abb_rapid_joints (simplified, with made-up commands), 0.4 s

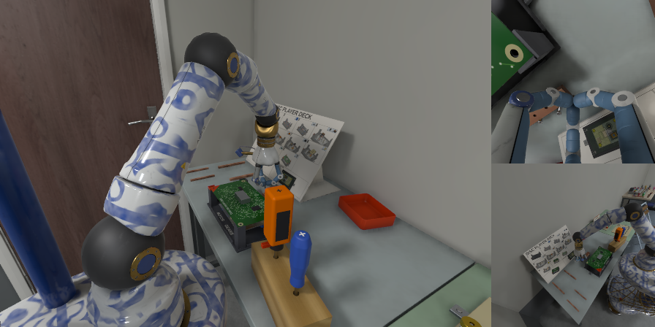R joints -17 34 9 89 -6 57 17, 530 203 37, 0 0 -100, 98 18 0, 3, tips 0 -9 132, 8 5 132, -9 5 132. Torso joints 466. Base. Camera 38 -328 437, 56 73 -40, 79 -61 0
MoveAbsJ [-17.1,34.4,8.8,88.9,-5.8,56.8,17.3], v10, fine, tool0;
g_MoveTo 3.2;
Set_thumb [0.0,-9.1,132.4];
Set_index [7.6,4.9,132.5];
Set_middle [-9.3,5.2,131.8];
Set_torso [466.3];
Set_base [0.0,0.0,0.0];

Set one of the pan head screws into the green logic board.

MoveAbsJ [-23.0,24.1,5.9,95.2,-2.3,60.6,38.7], v200, fine, tool0;
g_MoveTo 0.4;
Set_thumb [0.0,-6.7,130.9];
Set_index [3.6,1.8,128.7];
Set_middle [-4.6,3.2,128.7];
